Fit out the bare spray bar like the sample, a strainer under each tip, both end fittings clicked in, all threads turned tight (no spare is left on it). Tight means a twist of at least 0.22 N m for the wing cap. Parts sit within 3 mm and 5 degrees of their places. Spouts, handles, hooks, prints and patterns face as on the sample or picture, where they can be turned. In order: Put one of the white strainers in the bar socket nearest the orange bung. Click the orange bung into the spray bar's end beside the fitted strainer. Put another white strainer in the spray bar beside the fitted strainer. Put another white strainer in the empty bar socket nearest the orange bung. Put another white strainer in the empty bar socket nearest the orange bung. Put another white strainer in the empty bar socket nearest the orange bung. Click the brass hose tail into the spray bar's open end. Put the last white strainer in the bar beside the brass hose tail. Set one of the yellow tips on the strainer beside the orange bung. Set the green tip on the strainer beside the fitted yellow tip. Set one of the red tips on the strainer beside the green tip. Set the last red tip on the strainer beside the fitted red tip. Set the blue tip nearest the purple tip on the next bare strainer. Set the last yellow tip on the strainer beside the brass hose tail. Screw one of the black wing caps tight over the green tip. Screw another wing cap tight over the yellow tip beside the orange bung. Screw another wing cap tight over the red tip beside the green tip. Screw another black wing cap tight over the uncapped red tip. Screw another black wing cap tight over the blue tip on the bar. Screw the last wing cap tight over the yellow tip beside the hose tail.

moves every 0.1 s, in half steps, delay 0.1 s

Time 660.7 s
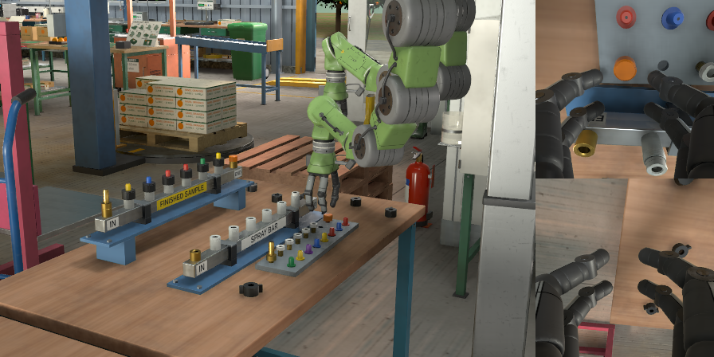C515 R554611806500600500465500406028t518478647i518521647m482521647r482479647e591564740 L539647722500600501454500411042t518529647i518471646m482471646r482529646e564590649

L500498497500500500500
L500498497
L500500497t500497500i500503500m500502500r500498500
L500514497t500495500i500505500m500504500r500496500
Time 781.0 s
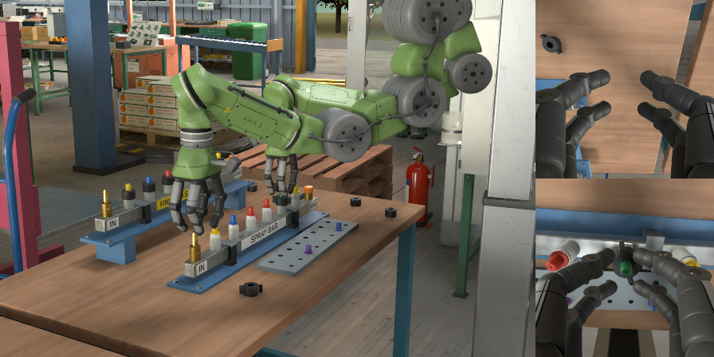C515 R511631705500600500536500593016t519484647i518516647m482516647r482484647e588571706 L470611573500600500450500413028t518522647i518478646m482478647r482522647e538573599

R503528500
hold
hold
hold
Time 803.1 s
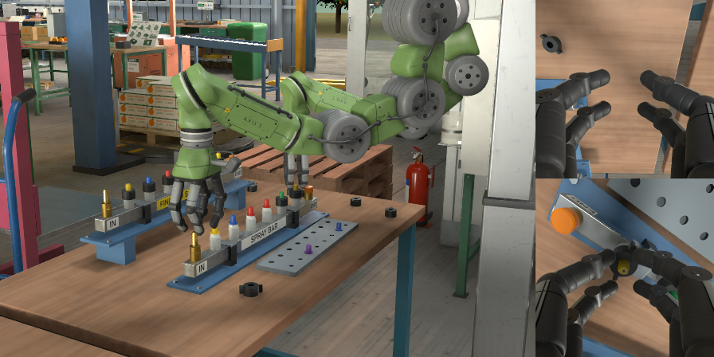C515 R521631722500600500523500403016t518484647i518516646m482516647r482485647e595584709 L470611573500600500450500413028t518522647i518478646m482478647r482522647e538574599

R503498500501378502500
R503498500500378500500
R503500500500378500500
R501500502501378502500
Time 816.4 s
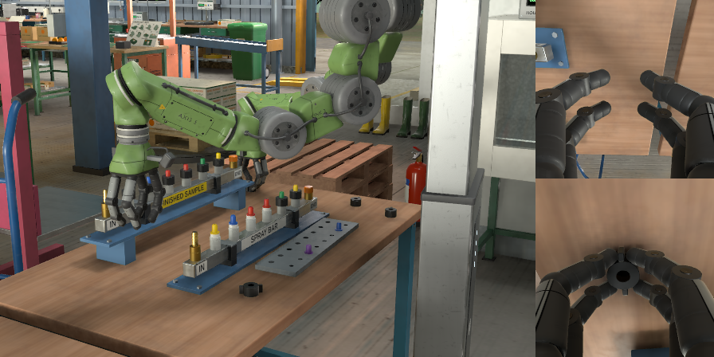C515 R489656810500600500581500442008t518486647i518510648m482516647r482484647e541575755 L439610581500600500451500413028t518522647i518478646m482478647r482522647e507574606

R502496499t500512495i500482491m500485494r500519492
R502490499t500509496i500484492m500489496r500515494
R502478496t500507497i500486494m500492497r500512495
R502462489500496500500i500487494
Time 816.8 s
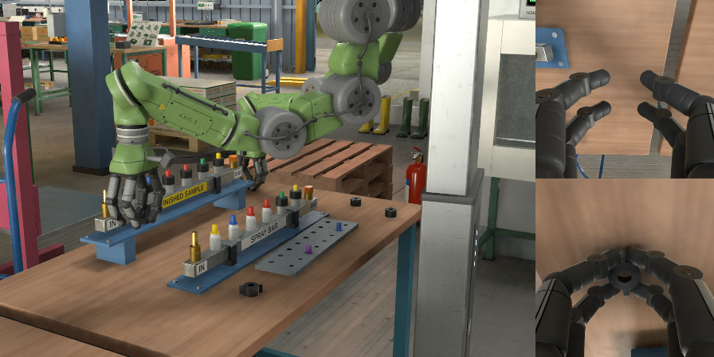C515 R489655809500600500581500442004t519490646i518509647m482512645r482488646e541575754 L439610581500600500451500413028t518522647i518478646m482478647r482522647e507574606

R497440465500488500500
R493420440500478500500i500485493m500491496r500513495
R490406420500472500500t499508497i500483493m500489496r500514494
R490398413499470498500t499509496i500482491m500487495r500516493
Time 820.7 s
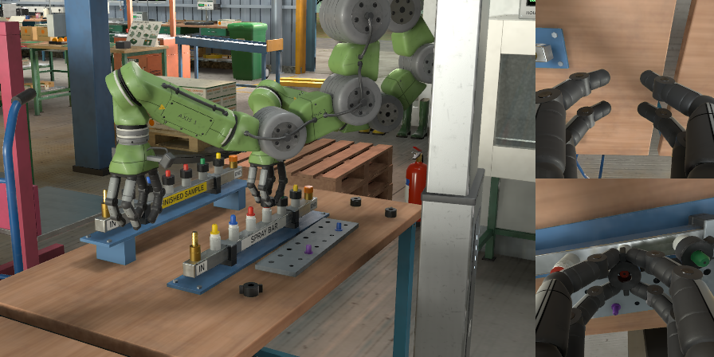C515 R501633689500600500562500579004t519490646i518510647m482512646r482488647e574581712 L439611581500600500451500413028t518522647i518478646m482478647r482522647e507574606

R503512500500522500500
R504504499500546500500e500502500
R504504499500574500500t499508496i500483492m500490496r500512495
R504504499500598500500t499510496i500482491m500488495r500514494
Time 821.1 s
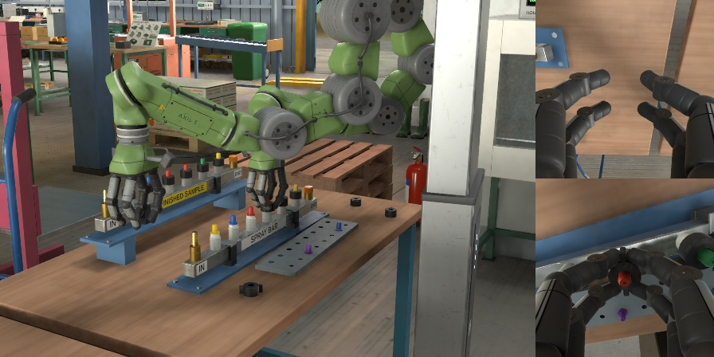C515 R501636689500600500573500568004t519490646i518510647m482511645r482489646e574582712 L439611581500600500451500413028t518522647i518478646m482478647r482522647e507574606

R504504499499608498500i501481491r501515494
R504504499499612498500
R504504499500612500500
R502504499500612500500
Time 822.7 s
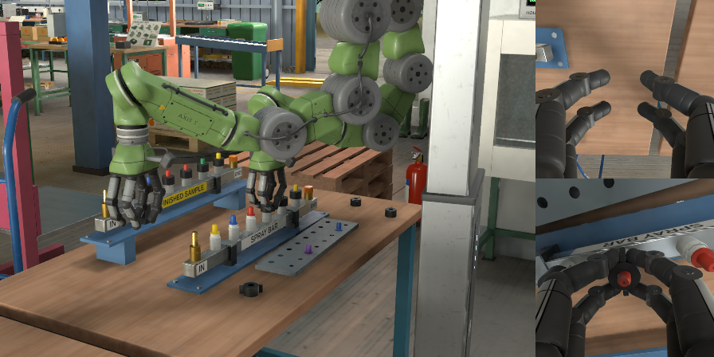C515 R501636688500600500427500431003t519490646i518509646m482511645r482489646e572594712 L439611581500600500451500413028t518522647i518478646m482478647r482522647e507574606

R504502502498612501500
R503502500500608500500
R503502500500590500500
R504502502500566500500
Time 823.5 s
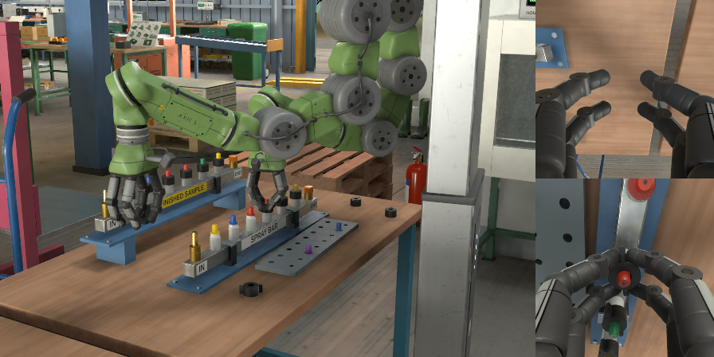C515 R501636689500600500405500533003t519490646i518509647m482511645r482489646e571597711 L439611581500600500451500413028t518522647i518478646m482478647r482522647e507574606

R503500500t500503499i500495498m500497499r500504499
R503498500t500499500i500501500m500501500r500499500
R503496500t500499500i500501500m500501500r500499500
R503486500500490500500t500498500i500501500m500501500r500498500
R503474500500474500500t500497500i500501500m500502500r500498500
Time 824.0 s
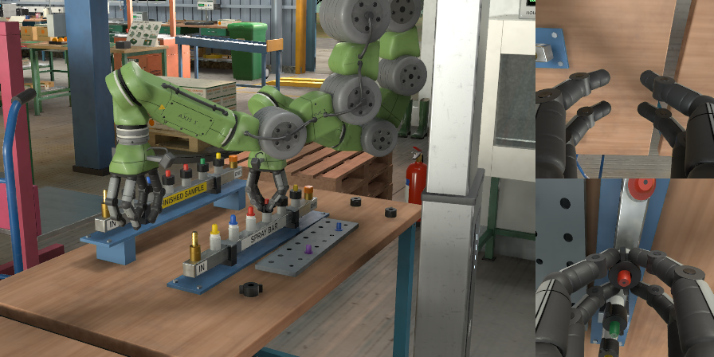C515 R501636689500600501405500532008t519488647i518512647m482513646r482487647e571597711 L439611581500600500451500413028t518522647i518478646m482478647r482522647e507574607

R503470500500446500500i500501499m500502499r500498499
R504474502500418500500t500498500r500499499
R504486502500396500500i500504499m500501500
R503494500500384500500i500503500m500500501
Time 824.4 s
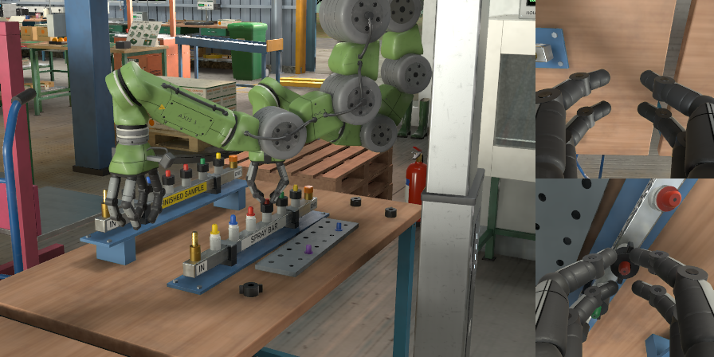C515 R501630689500600500401500487012t519485647i518513647m482515645r482485646e571594711 L439611581500600500451500413028t518522647i518478646m482478647r482522647e507574606

R501500502500380500500m500500501
R501500502500378500500t499499500m500500501
R503500500500378500500m500501501
R503500500500378500500
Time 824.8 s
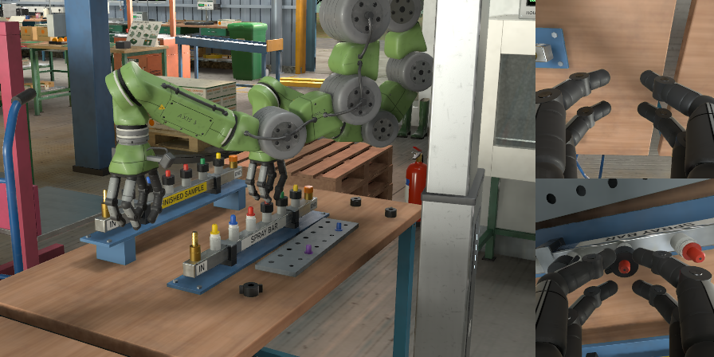C515 R501630689500600500456500410016t518484647i518515647m482516646r482484646e572590712 L439611581500600500451500413028t518522647i518478646m482478647r482522647e507574606

R503500500500378500500
R503498500501380502500
R503498500501380502500
R501498502500378500500
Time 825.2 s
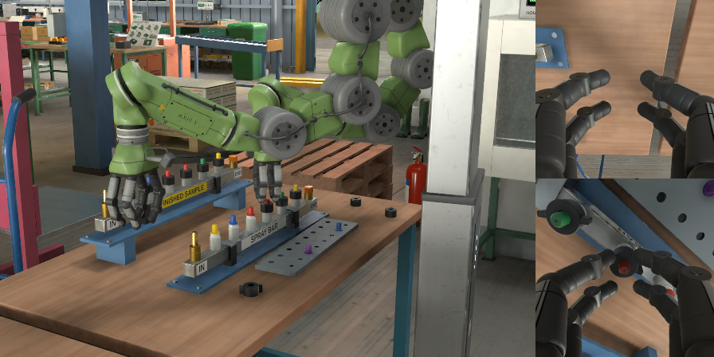C515 R501630688500600500531500405016t518484647i518515647m482516647r482484646e572587712 L439611581500600500451500413028t518522647i518478646m482478647r482522647e507574606

R501500502500378500500
R503500500500378500500
R503498500501378502500
R503498500501378502500
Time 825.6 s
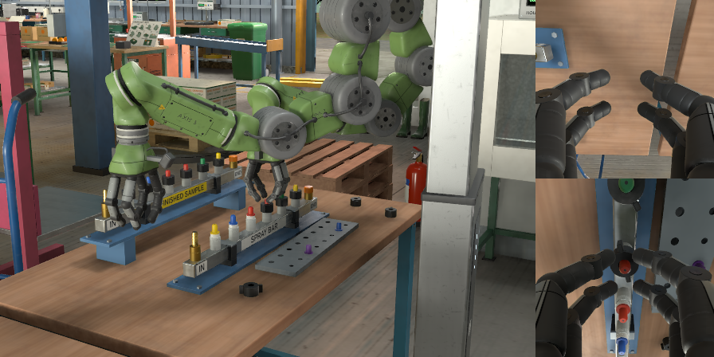C515 R501630688500600500597500475016t518484647i518515647m482516647r482484646e573583712 L439611581500600500451500413028t518522647i518478646m482478647r482522647e507574606

R504500502500378500500
R504500502500378500500
R501498502500380500500
R501498502500382500500
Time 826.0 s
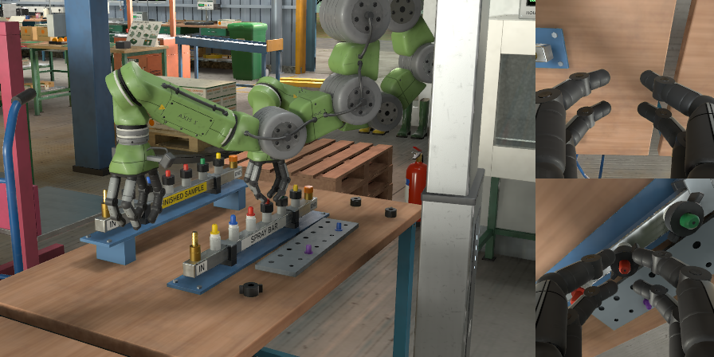C515 R501630689500600500587500550016t518484647i518515647m482516647r482484646e574580712 L439611581500600500451500413028t518522647i518478646m482478647r482522647e507574606

R501500502500398500500
R504506502498418501500
R503520500498452501500
R503534500500486500500
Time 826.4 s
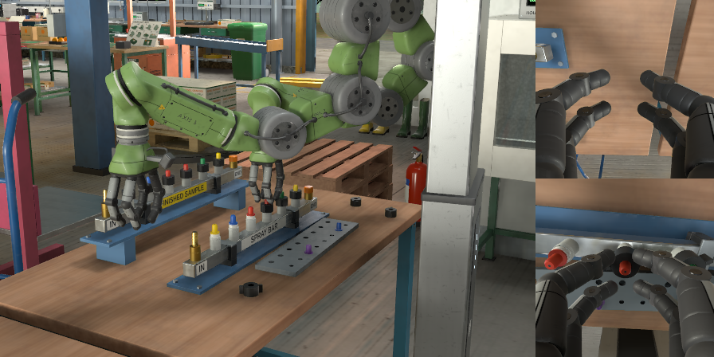C515 R501631689500600500536500593016t518484647i518515647m482516647r482484646e574577712 L439611581500600500451500413028t518522647i518478646m482478647r482522647e507574606

R503530500500522500500
R501516502500550503500
R503506500500582503500
R503500500500604500500
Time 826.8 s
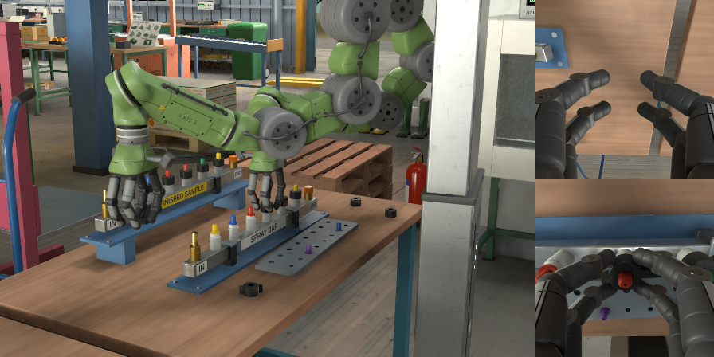C515 R501637689500600500563500578016t518484647i518516647m482516647r482484646e575581713 L439611581500600500451500413028t518522647i518478646m482478647r482522647e507574606

R503498500500616500500
R503500500500618500500
R503500500500618500500
R503498500500618500500
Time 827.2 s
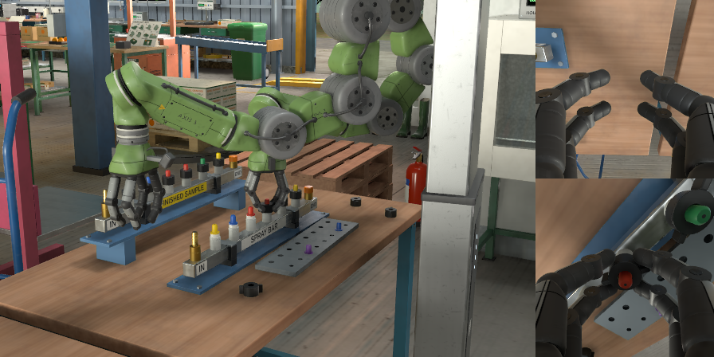C515 R501637689500600500599500515016t518484647i518516647m482516647r482484646e574583712 L439611581500600500451500413028t518522647i518478646m482478647r482522647e507574606

R503498500498618501500
R503498500498618501500i500501500
R503500500500618500500
R503500500499618498500
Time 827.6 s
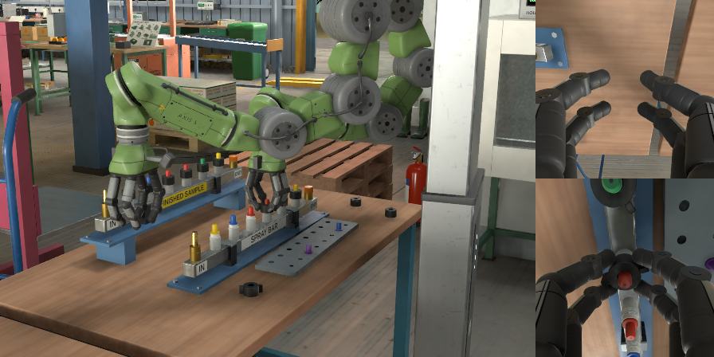C515 R501637689500600500569500428016t518484647i518515647m482516647r482484646e574588712 L439611581500600500451500413028t518522647i518478646m482478647r482522647e507574606

R501500502500618500500r500500501
R501498502500618500500
R503498500500618500500i500501500
R503500500498618501500
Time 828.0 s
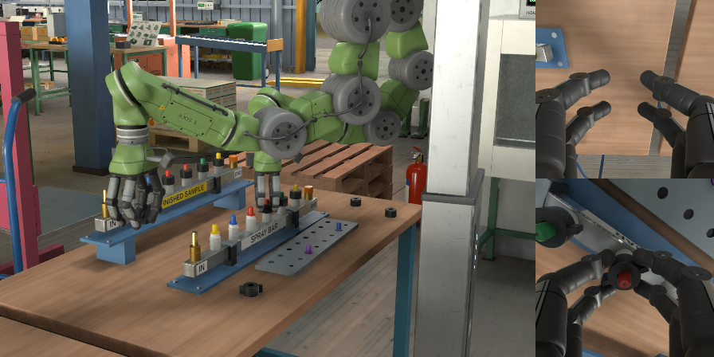C515 R501637689500600500501500400016t518484647i518516647m482516647r482484647e573590712 L439611581500600500451500413028t518522647i518478646m482478647r482522647e507574606

R503500500498618501500i500501500
R503500500499618498500
R504500502499618498500
R504500502500618500500r500500499
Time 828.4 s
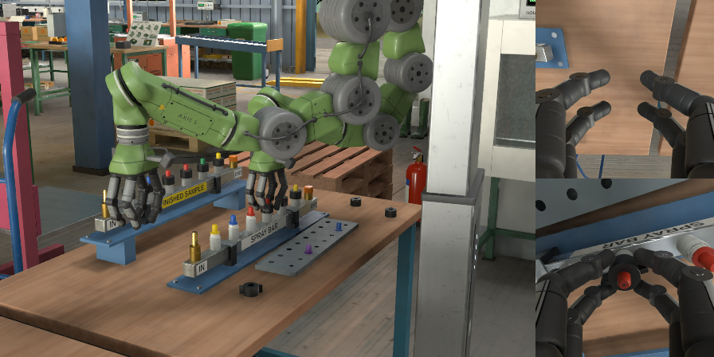C515 R501637688500600500425500434017t518484647i518516646m482516647r482484647e573593712 L439611581500600500451500413028t518522647i518478646m482478647r482522647e507574606

R503498500500618500500i500499500
R503498500500614500500
R503500500500594500500
R503496500500562500500r500499500
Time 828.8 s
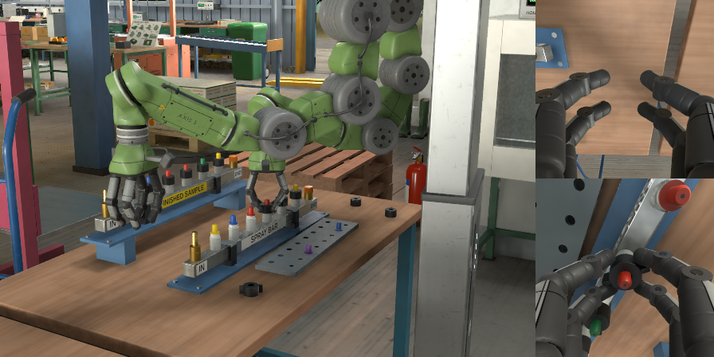C515 R501637689500600500401500511017t518484647i518516647m482516647r482485646e572595712 L439611581500600500451500413028t518522647i518478646m482478647r482522647e507574606

R503484500500510500500
R501472502501458502500r500498501
R503470500500416500500r500499501
R503474500500390500500
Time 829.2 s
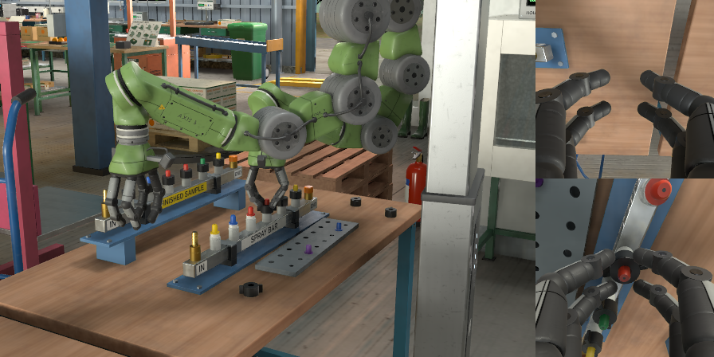C515 R501633689500600500400500507016t518484647i518516646m482516647r482484647e571595711 L439611581500600500451500413028t518522647i518478646m482478647r482522647e507574606

R501484502500380500500r500501500
R501494502500378500500
R502500503500378500500
R504500502500378500500
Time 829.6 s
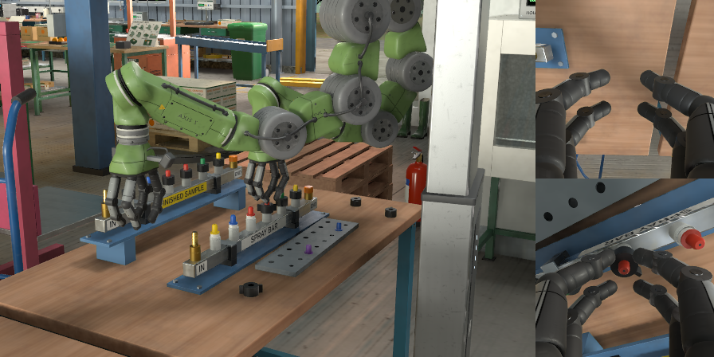C515 R501630688500600500430500429016t518484647i518516646m482516647r482484647e571591711 L439611581500600500451500413028t518522647i518478646m482478647r482522647e507574606

R503500500500378500500
R502500499500378500500
R503498500500378500500
R501498502501378502500
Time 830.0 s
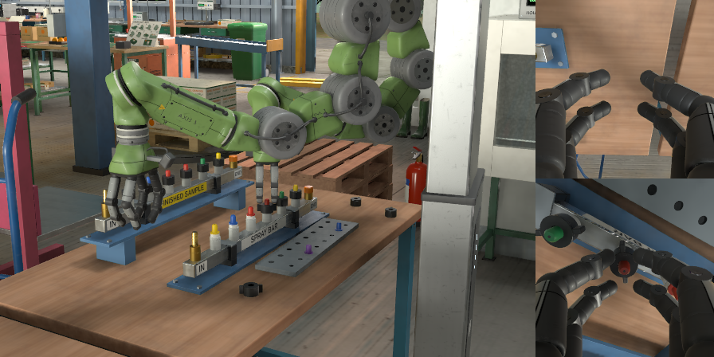C515 R501631688500600500511500401016t518484647i518516646m482516647r482484647e572588712 L439611581500600500451500413028t518522647i518478646m482478647r482522647e507574606

R501500502501378502500
R503500500500378500500
R503498500500378500500
R504498502500378500500
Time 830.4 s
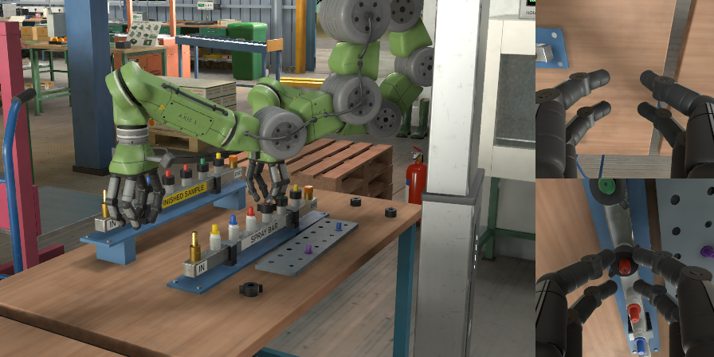C515 R501631688500600500584500446016t518484647i518516646m482516647r482484647e573584712 L439611581500600500451500413028t518522647i518478646m482478647r482522647e507574606

R504498502500376500500
R503500500500378500500
R501500502500378500500
R501498502498378501500
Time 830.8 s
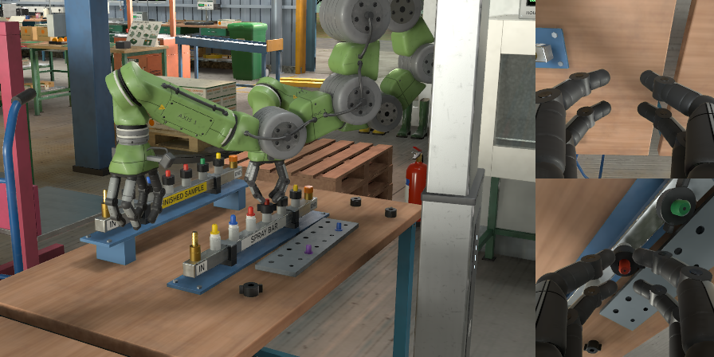C515 R501631688501600500595499532016t518484647i518516646m482516647r482484647e574581712 L439611581500600500451500413028t518522647i518478646m482478647r482522647e507574606

R503498500498378501500
R503498500501382502500
R503500500501398502500
R504504502500418500500
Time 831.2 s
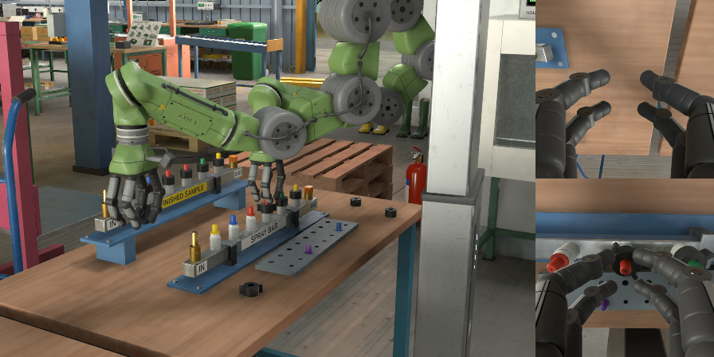C515 R501631688500600500530500595016t518484647i518516646m482516647r482484647e574576712 L439611581500600500451500413028t518522647i518478646m482478647r482522647e507574606

R502522503500452500500e503494500
R501534502
R503528500
hold
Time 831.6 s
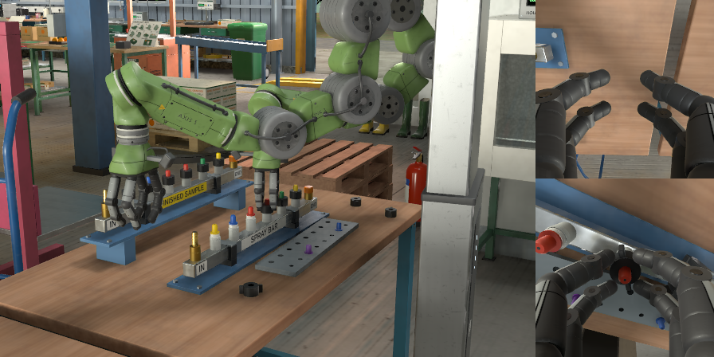C515 R501636689500600501509499600016t518484647i518516646m482516647r482484647e575576712 L439611581500600500451500413028t518522647i518478646m482478647r482522647e507574607

hold
hold
R503502500498522501500t500505500m500494500r500506500
R503506500500548500500
R501504502500578500500t500505500m500499500r500506500
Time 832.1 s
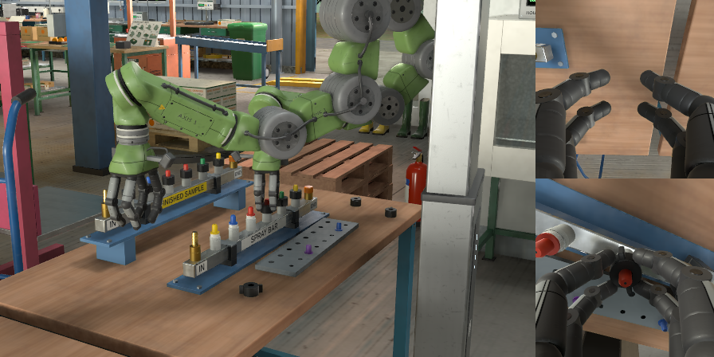C515 R501636688500600500515500599015t518485647i518516647m482516647r482485647e575577713 L439611581500600500451500413028t518522647i518478646m482478647r482522647e507574606

R503502500500598500500t500502499i500497499m500495498r500503498
R504502502500610500500t500506497i500490497m500489495r500509496
R504502502500612500500t500510495i500484494m500482492r500514493
R504500502498614501500t500512495i500484493m500481492r500517492
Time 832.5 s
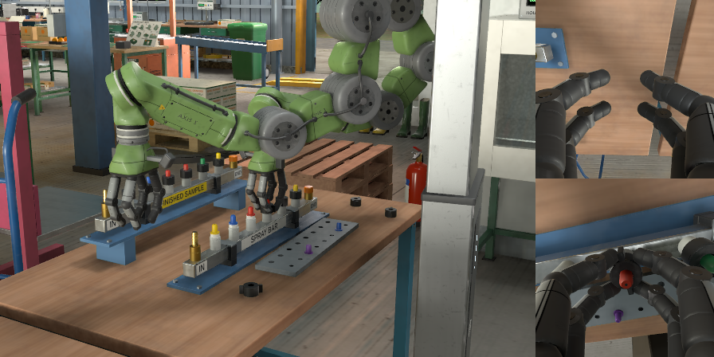C515 R501637689500600501572500569012t518487647i518515646m482514647r482488647e575580712 L439611581500600500451500413028t518522647i518478646m482478647r482522647e507574606

R503500500498612501500m500484493r500516493
R503500500500612500500i500486494m500486494
R503498500500612500500
R503498500500612500500
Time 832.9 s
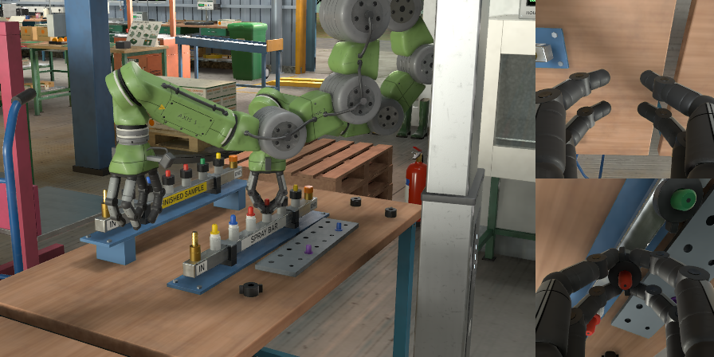C515 R501637689500600500599500485007t519489646i518512645m482510646r482490646e574584712 L439611581500600500451500413028t518522647i518478646m482478647r482522647e507574606

R503498500499612498500
R503498500497612500500
R503498500498612501500
R503498500500612500500
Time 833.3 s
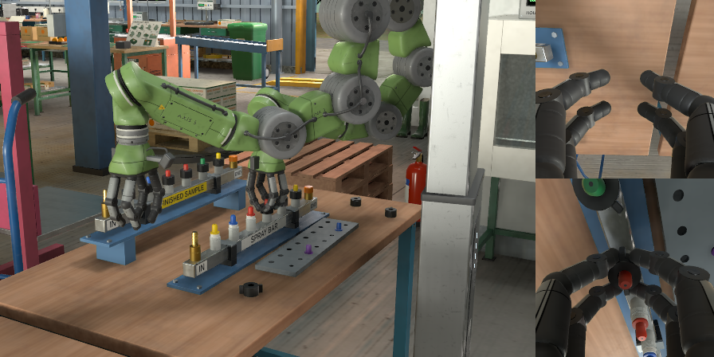C515 R501637689500600500565500424007t519489646i518512645m482511646r482490646e574587712 L439611581500600500451500413028t518522647i518478646m482478647r482522647e507574606

R503498500500612500500
R503498500500612500500
R503498500500612500500
R503498500498612501500
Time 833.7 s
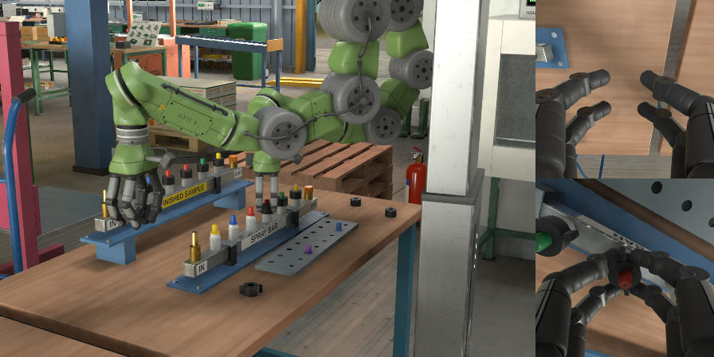C515 R501637689500600501490501401007t519489646i518512645m482511646r482490646e573590712 L439611581500600500451500413028t518522647i518478646m482478647r482522647e507574606

R504498499498606501500
R504498499500588500500
R503498500500568500500
R503498500498552501500
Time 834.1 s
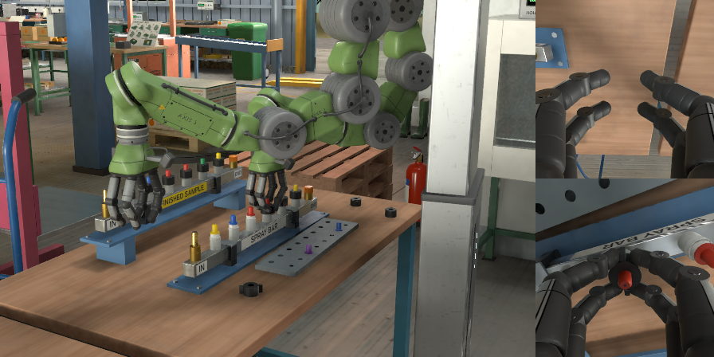C515 R501637689500600501421501438007t519489646i518512645m482511646r482490646e573592712 L439611581500600500451500413028t518522647i518478646m482478647r482522647e507574606

R503498500498544501500
R503498500500542500500
R502498499500542500500
R502498499500542500500t499510495i501487495m501485494r501513494
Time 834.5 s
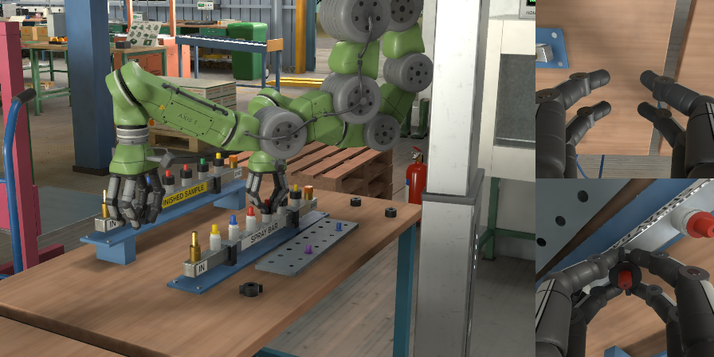C515 R501637689500600500407500463007t519489646i518512645m482512646r482491646e573593712 L439611581500600500451500413028t518522647i518478646m482478647r482522647e507574606

R502498499500540500500
R503498500500532500500
R504498499500522500500
R504498499500518500500i501488495m501484493r501512495
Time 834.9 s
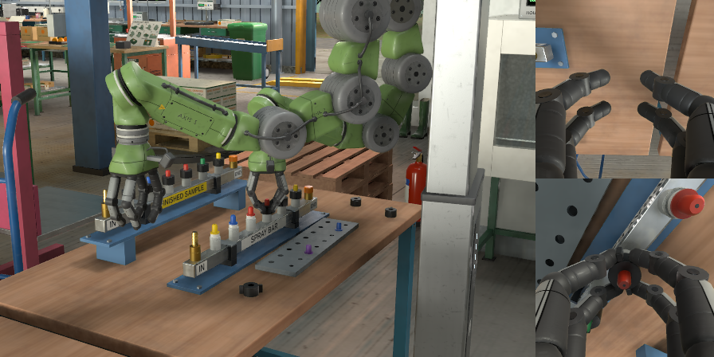C515 R501637689500600500401500489009t518487646i518512645m482513647r482491646e572594712 L439611581500600500451500413028t518522647i518478646m482478647r482522647e507574606

R503498498498516501500
R503498498498516501500
R503498498500516500500i501488495m501483493r501511495
R503498498500518500500
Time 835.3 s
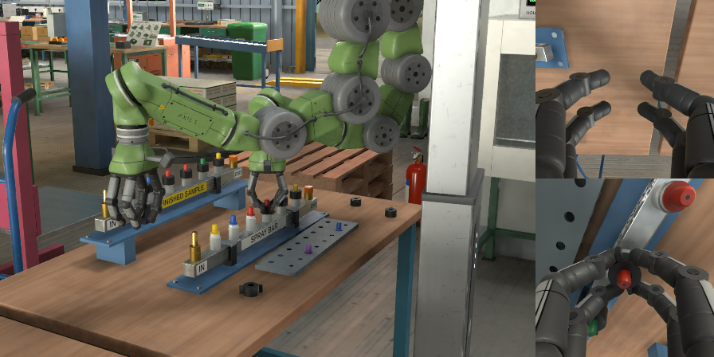C515 R501637689500600500400500499009t518487646i518512645m482514647r482492646e573594712 L439611581500600500451500413028t518522647i518478646m482478647r482522647e507574606

R503498498499518498500
R502498499500496500500
Ri501489495m501482492r501509495
hold
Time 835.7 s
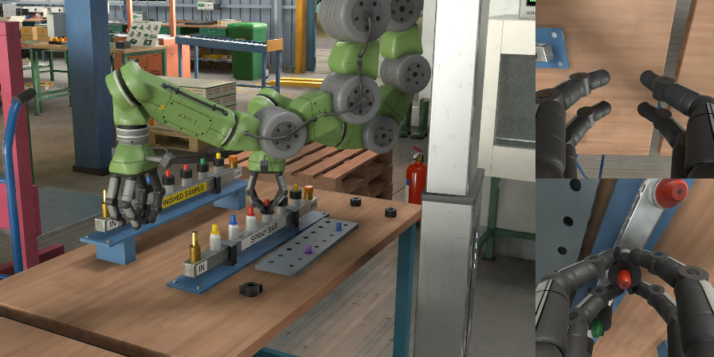C515 R501637689500600501400500503009t518487646i518512645m482514647r482492646e572594712 L439611581500600500451500413028t518522647i518478646m482478647r482522647e507574606

Ri501488495m501483493r501511495
hold
R503498500t500508497i501493497m501490496r501507497
R503498500497502500500t500501500i500499500m500498500r500501500
R503496500t500499500i500501500m500501500r500499500
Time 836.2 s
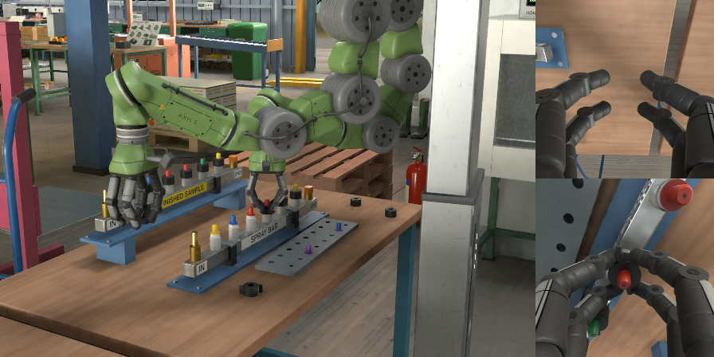C515 R501637689500600501400500501010t518487646i518512645m482513647r482491646e572594712 L439611581500600500451500413028t518522647i518478646m482478647r482522647e507574606

Rt500499500i500501500m500501500r500498500
R503490500t500498499i500502499m500502499r500498499
R502472499t500498500i500502500r500497500
R500458493498490501500t500493500i500508500m500507500r500489500
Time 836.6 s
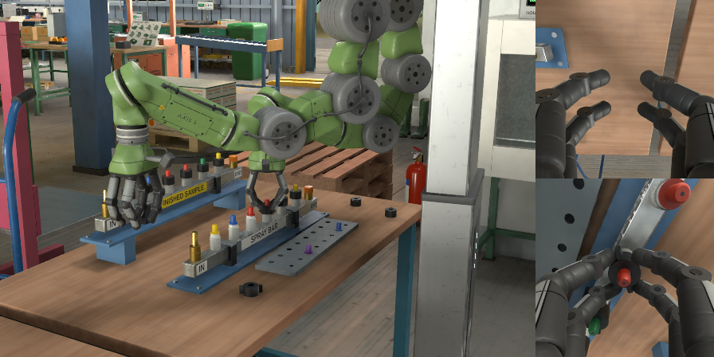C515 R501636689500600500400500501016t518484646i518515646m482516647r482488646e572594712 L439611581500600500451500413028t518522647i518478646m482478647r482522647e507574606

R492452483500460500500t500491500i500510501m500509500r500486500
R485460474502432499500t500494500i500507501m500507500r500490500
R478472467500416500500
R475486463500408500500
